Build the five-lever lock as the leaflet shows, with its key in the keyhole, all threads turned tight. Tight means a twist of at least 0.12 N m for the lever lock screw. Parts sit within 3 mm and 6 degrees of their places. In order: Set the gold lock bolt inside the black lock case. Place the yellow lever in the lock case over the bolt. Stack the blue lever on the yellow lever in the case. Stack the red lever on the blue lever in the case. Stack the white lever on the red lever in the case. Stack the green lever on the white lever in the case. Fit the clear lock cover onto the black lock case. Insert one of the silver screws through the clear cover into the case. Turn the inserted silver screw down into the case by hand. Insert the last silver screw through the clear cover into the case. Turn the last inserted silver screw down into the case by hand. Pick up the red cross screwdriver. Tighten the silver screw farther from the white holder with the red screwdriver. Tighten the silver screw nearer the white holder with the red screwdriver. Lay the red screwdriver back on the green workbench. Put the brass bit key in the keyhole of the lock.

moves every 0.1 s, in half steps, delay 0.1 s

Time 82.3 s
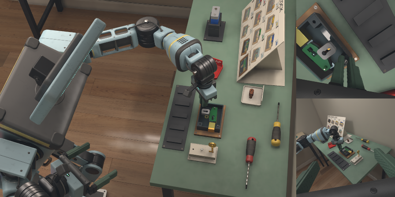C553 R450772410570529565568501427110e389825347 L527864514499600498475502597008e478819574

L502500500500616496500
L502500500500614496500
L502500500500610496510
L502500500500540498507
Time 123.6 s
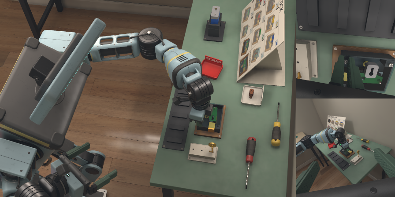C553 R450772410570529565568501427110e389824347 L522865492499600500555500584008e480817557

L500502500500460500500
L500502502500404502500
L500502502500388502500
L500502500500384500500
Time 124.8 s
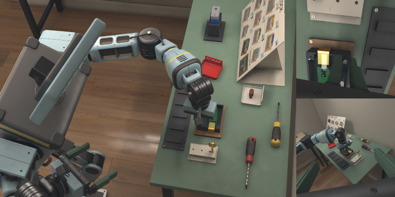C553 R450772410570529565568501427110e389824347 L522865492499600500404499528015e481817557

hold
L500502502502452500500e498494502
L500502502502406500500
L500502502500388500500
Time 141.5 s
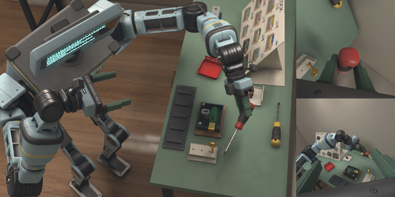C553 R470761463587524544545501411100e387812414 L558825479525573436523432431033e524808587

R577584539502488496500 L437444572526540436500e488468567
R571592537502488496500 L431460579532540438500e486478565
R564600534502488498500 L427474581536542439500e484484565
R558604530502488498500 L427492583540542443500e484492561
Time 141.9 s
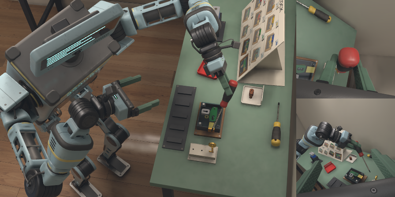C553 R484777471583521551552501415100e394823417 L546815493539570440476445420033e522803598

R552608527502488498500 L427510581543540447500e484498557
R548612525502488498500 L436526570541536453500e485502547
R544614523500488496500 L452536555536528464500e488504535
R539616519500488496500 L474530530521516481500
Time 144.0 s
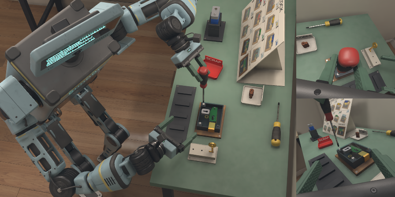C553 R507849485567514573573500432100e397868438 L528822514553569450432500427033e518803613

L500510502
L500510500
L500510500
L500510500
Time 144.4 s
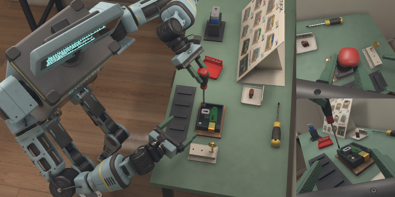C553 R507849485567514573573500432100e397868438 L528824514553569450432500427033e518805614

L500510500
L500500500
hold
hold
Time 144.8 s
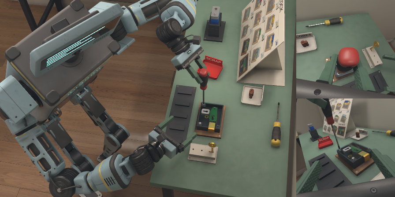C553 R507849485567514573573500432100e397868438 L528824514553569450432500427033e518805614

hold
hold
hold
L500500500500504500500
L500504500500518500500
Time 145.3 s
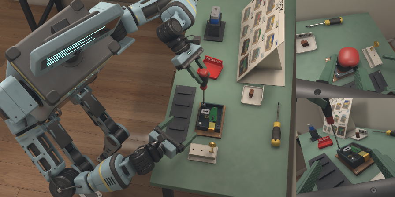C553 R507849485567514573573500432100e397868438 L528824514553569450431500427033e518805614

L500506500500530500500
L500510500500536500500
L500510498500538500500
L500512498502538500500
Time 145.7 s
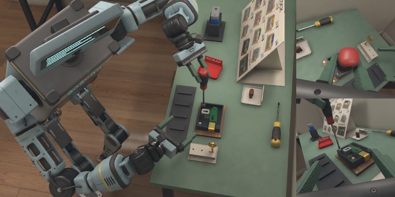C553 R507849485567514573573500432100e397868438 L528824514541568439417500444033e516808620

L500512498502538500500
L502512498502538500500
L502512498502538500500
L502510498502538500500
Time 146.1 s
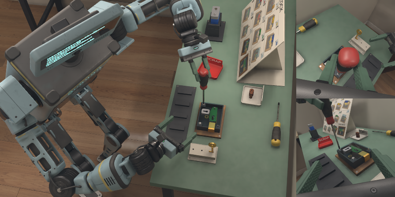C553 R507849485567514573573500432100e397868438 L527824514522568430405500469033e514811625

L500510498502538500500
L500510498502538498500
L500510498502538498500
L500512498502538500500
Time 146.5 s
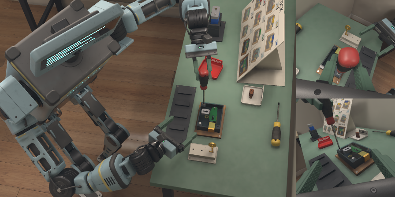C553 R507849485567514573573500432100e397868438 L527825514502568427400500496033e513813626

L500512498502538500500
L500512498502538498500
L500512498500538498500
L500512498500538498500
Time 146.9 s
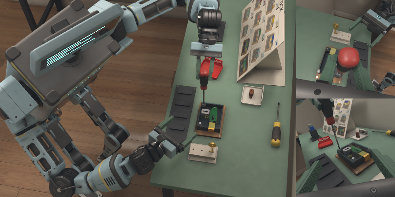C553 R507849485567514573573500432100e397868438 L527825514480568429404499527033e516813622

L500512498502536498500
L500512498502524498500
hold
hold
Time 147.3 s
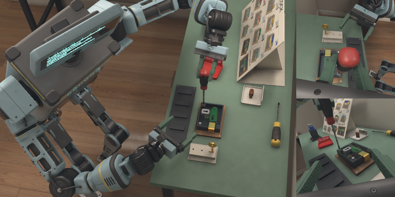C553 R507849485567514573573500432100e397868438 L527824514469568433409499542033e517813618

L502504500500500500500
L502504498502502500500
L500496498
L500486498500500498500
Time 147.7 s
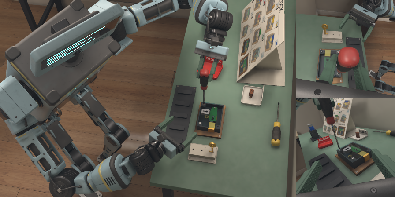C553 R507849485567514573573500432100e397868438 L527824514468568434409499542033e518813618

L500474498500492498500
L500466494500480498500
L499472482500462500500
L498476472498444500500
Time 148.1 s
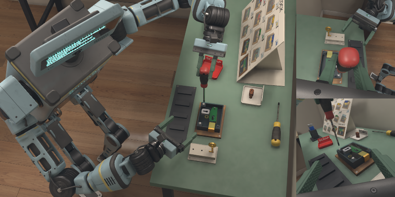C553 R507849485567514573573500432100e397868438 L527819512480569430404500528033e517811618

L496482464498436500500
L494488462498434500500
L493496460500434500500e508468471
L494500462500432502500e513464453
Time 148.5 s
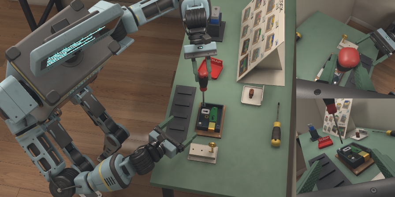C553 R507849485567514573573500432100e397868438 L526816505510568428401501486033e517809617

L492500464498432502500e516464435
L492504466498432500500e517464421
L494508468498434500500e512458407
L492510468498434500500
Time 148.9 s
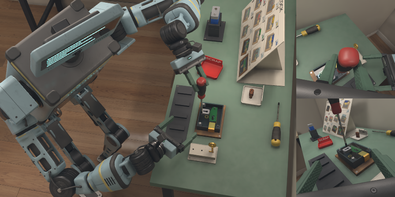C553 R507849485567514573573500432100e398868438 L524817497544568441419501441033e520801604

L492516474500438500500
L493520480500446502500
L495518490498466502500
L500512496
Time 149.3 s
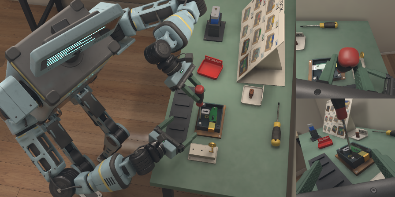C553 R507849484567514573573500432100e397868438 L522821492564568465452501413033e521794581

L500506502
hold
hold
hold
L502502500
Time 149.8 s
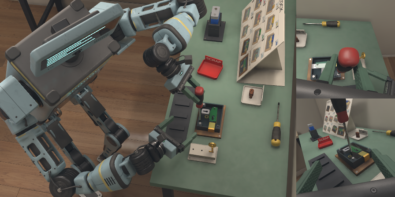C553 R507849485567514573573500432100e397868438 L523822492565568465452500412033e521794580

L504504500
L504508500502498502500
L502510500
L500512498500500500500
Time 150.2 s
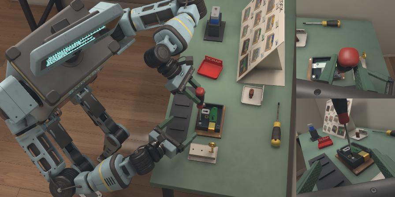C553 R507849485567514573573500432100e397868438 L523823492564569466453501412033e521795580

L498512500
L500510500
L500512500
L500500500
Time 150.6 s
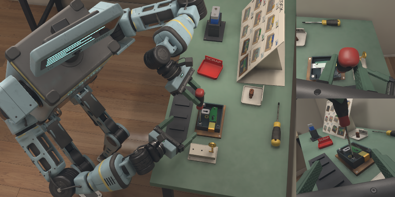C553 R507849485567514573573500432100e397868438 L523824492565568465453500412033e521795580

hold
L502500500
hold
hold
hold
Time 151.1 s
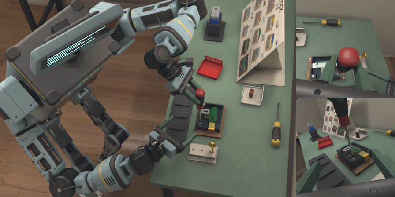C553 R507849485567514573573500432100e397868438 L523824492564568465452500412033e521796580

L500502500500506500500
L500506500502522500500
L500508498500534500500
L500510500500538500500
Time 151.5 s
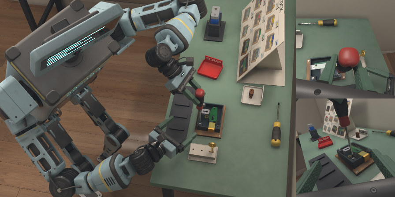C553 R507849485567514573573500432100e397868438 L523824492559568457441500419033e522798586

L500510498502538500500
L500510498502538500500
L502512498502538500500
L502512498502538502500
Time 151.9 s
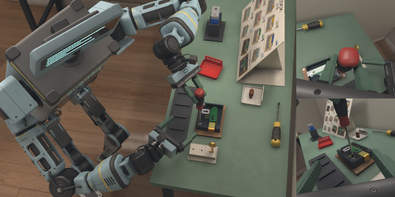C553 R507849485567514573573500432100e397868438 L522824492547568444423500436033e522801593

L502512498502538502500
L500510498502538500500
L500510498502538500500
L500510498502538500500
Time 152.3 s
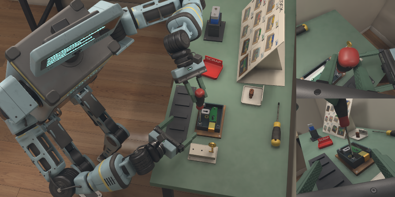C553 R507849485567514573573500432100e397868438 L522825492530568433408500460033e522805601

L500512498502538500500
L500512498502538500500
L500512498502538500500
L500512500502538500500
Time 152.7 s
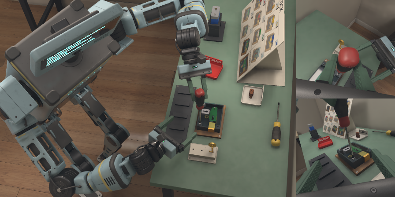C553 R507849485567514573573500432100e397868438 L522825492510568428401500486033e521809605

L500512500502532500500
L500512498502518500500
L500512498
hold
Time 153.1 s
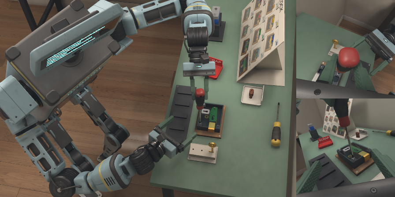C553 R507849485567514573573500432100e397868438 L522825492498568427400500503033e522811606

hold
L502504500
L502504498
L500498498
L500486500
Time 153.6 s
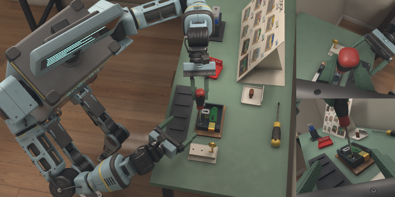C553 R507849485567514573573500432100e397868438 L522825492497568427400500504033e522810605

L500470500500494506500
L506448498501484516500
L523434488502464536500
L546430473502444556500
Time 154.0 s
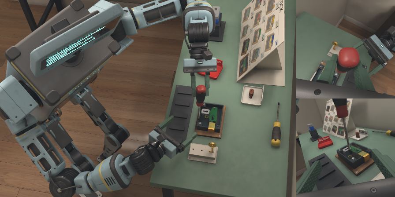C553 R507849485567514573573500432100e397868438 L524815490498569428401486490033e522807602

L571452459502434566500
L585484452502432568500e504476440
L589520452504432566500
L585544456504432566500
